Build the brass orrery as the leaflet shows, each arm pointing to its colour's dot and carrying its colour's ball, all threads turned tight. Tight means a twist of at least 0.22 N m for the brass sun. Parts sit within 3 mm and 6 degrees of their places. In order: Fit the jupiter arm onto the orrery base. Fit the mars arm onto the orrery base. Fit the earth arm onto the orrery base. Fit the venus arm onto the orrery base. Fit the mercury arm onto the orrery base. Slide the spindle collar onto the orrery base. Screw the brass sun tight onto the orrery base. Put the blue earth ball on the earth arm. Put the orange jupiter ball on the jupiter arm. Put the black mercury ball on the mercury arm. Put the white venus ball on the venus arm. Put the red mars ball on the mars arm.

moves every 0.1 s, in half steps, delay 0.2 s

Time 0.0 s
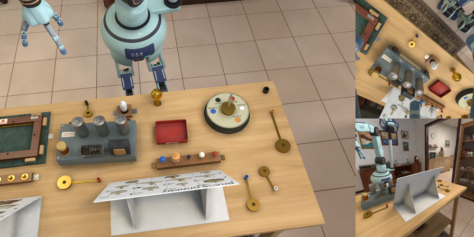C558 R392691448500600500596500526142t500418647i571541647m429541647e445616515

hold
B503502500
B511507500
B522513500
B532519500
B541525500
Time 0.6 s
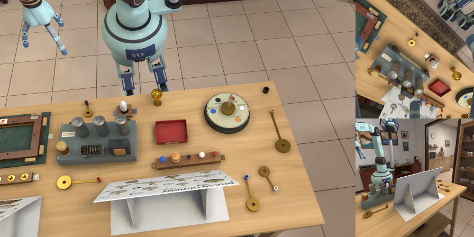C558 R394691446500600500596500526142t500418647i571541647m429541647e447616514

B548529500
B551531501
B553532501
B552532500
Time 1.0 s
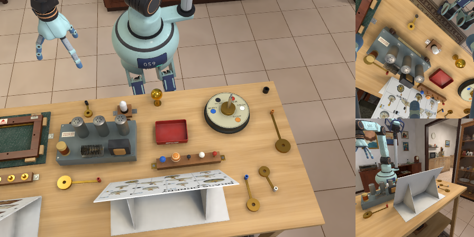C558 R413691427500600500596500526142t500418647i571541647m429541647e466616495

B550530500
B544526500
B537523500
B528518500
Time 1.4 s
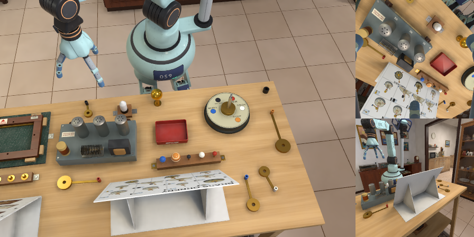C558 R432691409500600500596500527142t500418647i571541647m429541647e485616477

B518511500
B508504500
hold
hold
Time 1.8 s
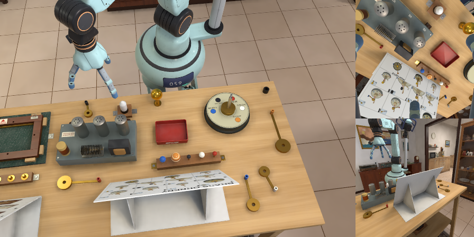C558 R440691402500600500596500526142t500418647i571541647m429541647e492616471

hold
hold
hold
hold
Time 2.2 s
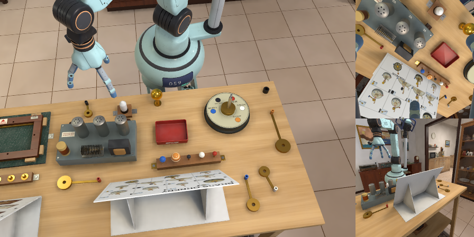C558 R439691403500600500596500526142t500418647i571541647m429541647e492616471

hold
hold
R511506499t500504500i496498500m504498500
R527512498t500512500i490494500m510494500
R551522497i490494500m510494500
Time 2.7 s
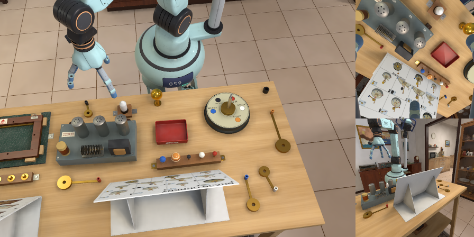C558 R439691403500600500596500526142t500418647i571541647m429541647e492616471

R573534495500502500500t500510499i491495499m509495499
R587540493500504500500t500506500i491495500m509495500
R590542493t500505500i490495500m510495500
R592544494498502499500t500505500i490494500m510494500
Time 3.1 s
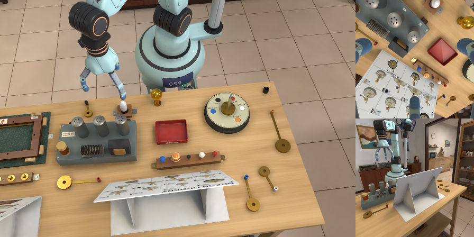C558 R452697402499600500597500525119t500432647i558534647m442534647e497615475

R593544492498504499500t500507500i490494500m510494500
R593544492t500508500i490494500m510494500
R594544491501502498500t500508500i496498500m504498500
R593542492500502497500t500508500i496498500m504498500
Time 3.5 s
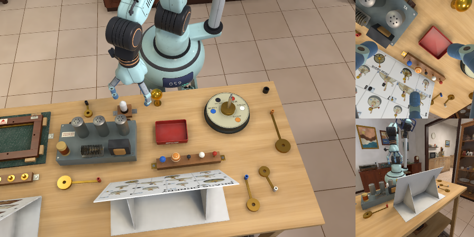C558 R470705400499600500597501523099t500438647i548528647m452528647e499615478

R593544492500504497500t500508500i497498500m503498500
R592544494t500504500i499500500m501500500
R596544492498502499500t500504500i490494499m510494499
R594544491498504499500t500504500i499499500m501499500
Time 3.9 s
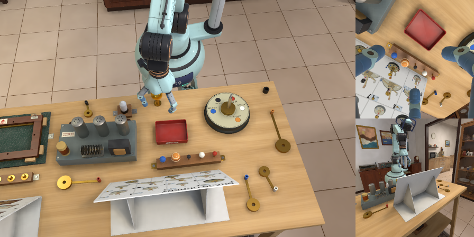C558 R493716399499600500598501521081t500449647i541524647m459524647e500615476

R593544492t500509499i490494498m510494498
R593544492500502497500t500502500i503502500m497502500
R593544492500502497500
R593544492500504497500
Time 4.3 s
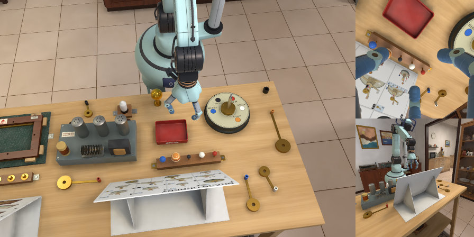C558 R512725398499600500598501519071t500454647i537521646m463521646e502616471

R594544491
R593544490501502498500
R594546491501504498500
R596546492
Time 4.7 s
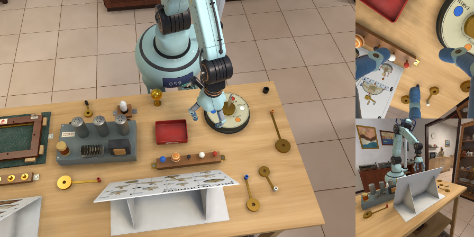C558 R535736396499600500599501517075t500454647i539523646m461523646e510621459

R593544492498502499500
R594546491498502499500
R594546491500504497500
R593544490
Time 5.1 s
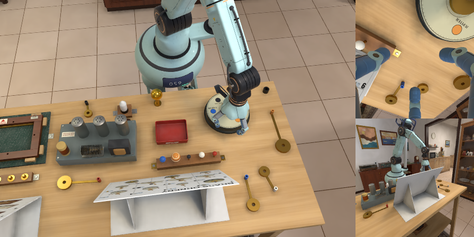C558 R556746395499600500599501515076t500454647i539523646m460523646e521629449

R594544491498502499500
R596546492498504499500
R593544492
R592544491500502497500
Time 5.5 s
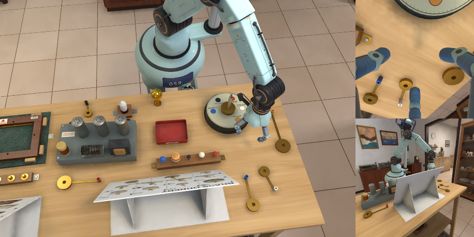C558 R577756393499600500599501512076t500454647i539523646m460523646e534639442

R592544491500502497500
R586542492498502499500
R580538492498502499500
R556528494
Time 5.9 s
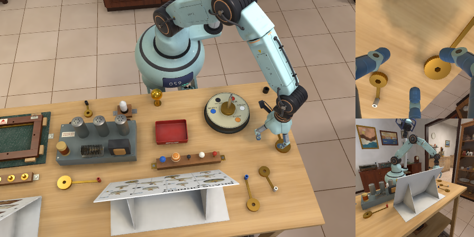C558 R595764392499600500599500510076t500454647i539523646m460523646e544649438

R534518496
R515508497
hold
hold
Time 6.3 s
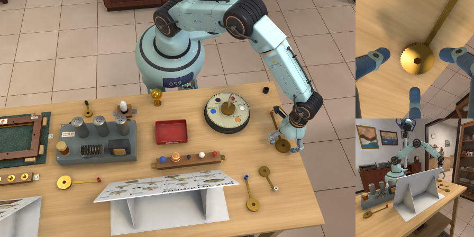C558 R608770391499600500600501509076t500454647i540523646m460523646e552659436

hold
R500508500
R502516501t500501500
R502528501t500507499i492495499m508495499
R502534501t500503500i497498500m503498500
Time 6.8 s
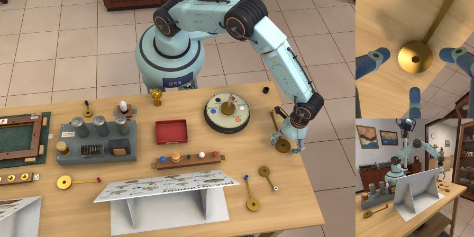C558 R609772391500600500600500509076t500454647i540523646m460523646e553660436

R500528500t500510498i488493498m512493498
R500518500500502500500t500499501i501501501m499501501
hold
R500502500t500496501i505503501m495503501
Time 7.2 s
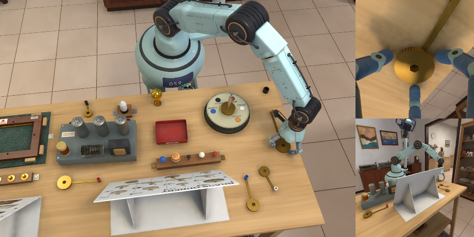C558 R609778391500600500600500509059t500461646i532519646m468519646e555664435

Ri503502500m496502500
Ri503501500
Rt500507500i495497500m505497500
R500502500t500502500i498498500m502499500
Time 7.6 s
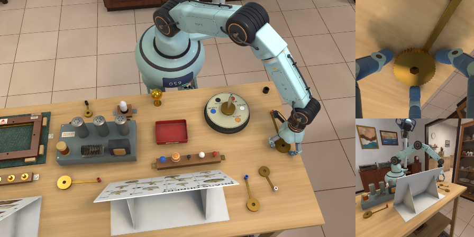C558 R609778391500600500600500509068t500458647i536521647m464521647e555664435

R500504500t500508498i490494498m510494498
Rt500514496i482489494m518489494
Rt500519494i476486491m523486491
Ri480489493m521488493
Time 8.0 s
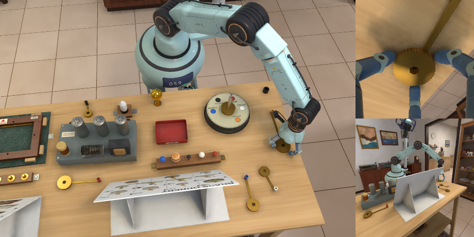C558 R609779391500600500600500509061t500462646i533519646m466519646e555664435

R500500500i481489493
R500490500
R500478500
R496458502500510500500m519488493
R491446505500522500500
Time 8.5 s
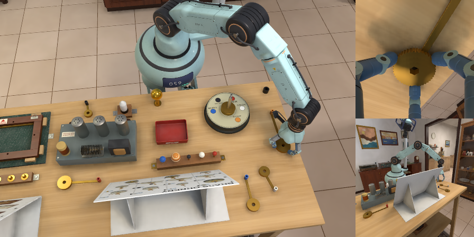C558 R609778391500600500600500509053t500465646i530517646m470518646e554663435

R487450510500528500500
R484460513500534500500
R482470513502536501500
R482472513502538501500
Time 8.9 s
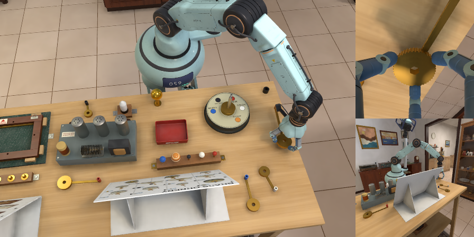C558 R607768393500600499600500491053t500465646i530517646m470518646e550655438

R480474515500538500500
R476474517500536500500
R476474517501536498500
R476476517503536500500
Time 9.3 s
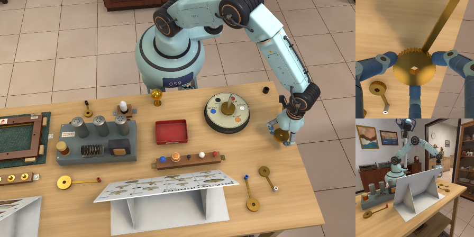C558 R603763395500600499594500467053t500465646i530517646m470518646e548650440

R476480517502536501500
R475480518500536500500
R475478518500536500500
R472480519502538501500m519487492
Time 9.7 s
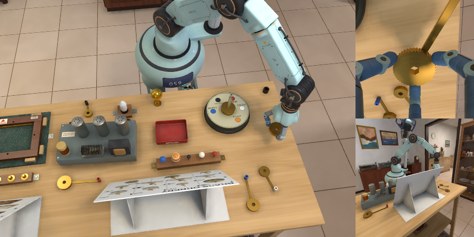C558 R597758400500600500579500439053t500465646i530517646m470518646e542642444

R472482519502538501500
R474482520502536501500
R474482520500536500500
R475482518500536500500
